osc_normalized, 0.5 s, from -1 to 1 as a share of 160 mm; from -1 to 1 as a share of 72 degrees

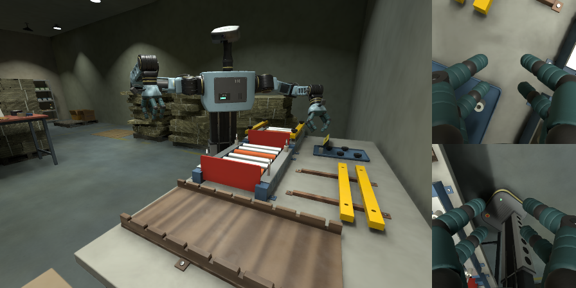R 332 -419 261, 0 0 -100, -78 -63 0, 39, tips 19 -28 131, 19 28 131, -19 28 131, -19 -28 131. L 372 405 156, 49 -15 -86, -30 -95 0, 35, tips 19 26 132, 19 -25 131, -19 -25 132, -19 25 131. Base. Camera 1243 -313 379, -94 18 -28, 20 98 -3

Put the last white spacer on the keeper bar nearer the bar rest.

[-0.002, 0.001, 0.001, 0.000, 0.000, 0.000, 0.30, 0.000, 0.000, 0.000, 0.000, 0.000, 0.000, 0.000, 0.000, 0.000, 0.000, 0.000, 0.000, -0.202, 0.335, -0.454, 0.000, 0.006, -0.006, 0.38, 0.000, 0.000, 0.000, 0.000, 0.000, 0.000, 0.000, 0.000, 0.000, 0.000, 0.000, 0.000, 0.000, 0.000, 0.000]
